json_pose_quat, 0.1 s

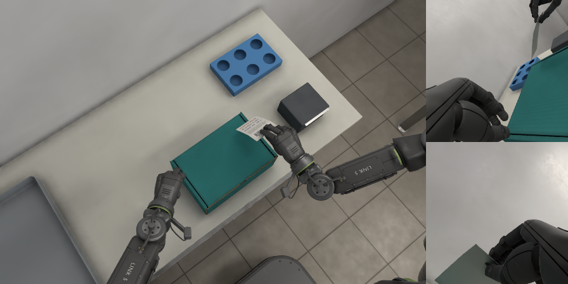R 544 -196 225, 84 0 -55, 55 1 84, 0, tips 13 34 104, 20 44 105, 6 43 105, -9 35 47, -18 35 43. L 583 66 177, 28 -32 -91, -59 69 -42, 4, tips 12 -31 105, 20 -48 105, 5 -48 105, -8 -34 56, -18 -33 50. Base. Camera 349 131 1139, 26 -20 -94, -59 -80 1
{"right": {"position": [0.544, -0.196, 0.225], "rotation": [0.338, 0.619, 0.625, 0.336], "gripper": 0.000, "thumb": [0.013, 0.034, 0.104], "index": [0.020, 0.044, 0.105], "middle": [0.006, 0.043, 0.105], "ring": [-0.009, 0.035, 0.047], "little": [-0.018, 0.035, 0.043]}, "left": {"position": [0.583, 0.066, 0.177], "rotation": [0.076, -0.336, 0.916, -0.204], "gripper": 0.004, "thumb": [0.012, -0.031, 0.105], "index": [0.020, -0.048, 0.105], "middle": [0.005, -0.048, 0.105], "ring": [-0.008, -0.034, 0.056], "little": [-0.018, -0.033, 0.050]}, "base": [0.000, 0.000, 0.000]}

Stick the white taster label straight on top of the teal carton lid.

{"right": {"position": [0.550, -0.127, 0.220], "rotation": [0.356, 0.607, 0.614, 0.359], "thumb": [0.014, 0.042, 0.101], "index": [0.019, 0.039, 0.103], "middle": [0.005, 0.039, 0.103]}, "left": {"middle": [0.005, -0.048, 0.106]}}
